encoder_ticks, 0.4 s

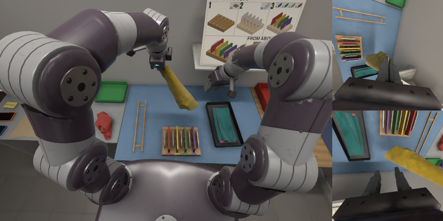R joints 4 12 13 104 22 39 -38, 479 -166 1166, 24 22 -95, -33 93 13, 39. L joints -21 5 8 98 -11 47 -64, 480 65 1277, 41 -1 -91, 91 0 41, 6. Torso joints 815. Base. Head 5 57. Camera 12 5 1678, 54 4 -84, 8 -100 0
2093,2190,2191,3237,2297,2492,1617,39,1815,2103,2141,3158,1922,2580,1323,6,815,0,0,2048,2100,2699

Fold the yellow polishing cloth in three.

2126,2193,2216,3230,2368,2516,1352,40,1814,2103,2141,3158,1920,2581,1323,0,815,0,0,2048,2101,2699
